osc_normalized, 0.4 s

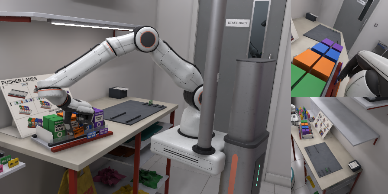R 478 345 78, 19 -19 -96, -4 -98 19, 30, tips 21 31 176, 21 101 178, 9 64 89, -14 61 79, -31 59 72. Base. Camera -496 1086 513, 61 -76 -22, -77 -63 5

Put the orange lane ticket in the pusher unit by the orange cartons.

[-0.003, 0.009, -0.049, 0.000, -0.001, -0.008, 0.78, 0.000, 0.000, 0.000, 0.000, 0.000, 0.000, 0.000, 0.000, 0.000, 0.000, 0.000, 0.000, 0.000, 0.000, 0.000, 0.000, 0.000, 0.000]
